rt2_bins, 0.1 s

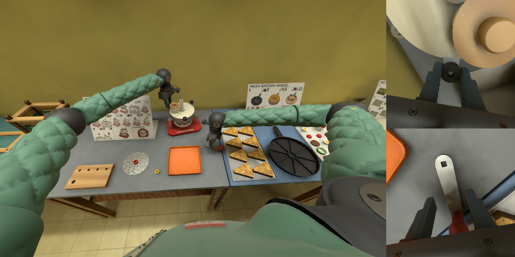R 586 -262 59, 0 0 -100, 71 -71 0, 45. L 902 -32 172, 1 0 -100, -71 70 -1, 26. Base. Head -14 47. Camera 144 -23 738, 65 -16 -74, -24 -97 0

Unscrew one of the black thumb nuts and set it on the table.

0 128 128 128 128 128 128 152 128 128 128 128 128 170 255 128 128 128 128 128
